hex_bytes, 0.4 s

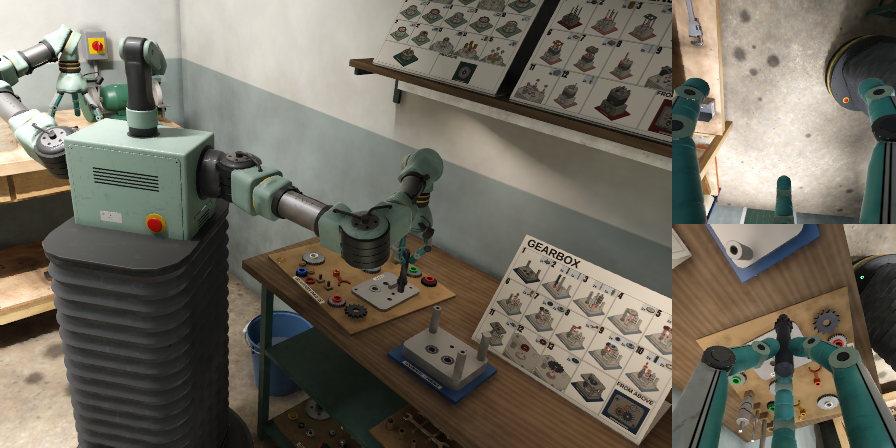R 230 640 1143, -1 100 0, -96 -1 27, 11, tips 0 -14 146, 12 7 147, -12 7 147. L -777 521 1657, 0 100 0, 99 0 -15, 142, tips 0 82 147, 71 -41 147, -71 -41 147. Base. Camera 842, 4 44 90, 100 -9 0

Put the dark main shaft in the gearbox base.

B5F53C7C47F27FB84BFFF800800800800800800800800800800800800800800800000800800800800800800800800800800800800
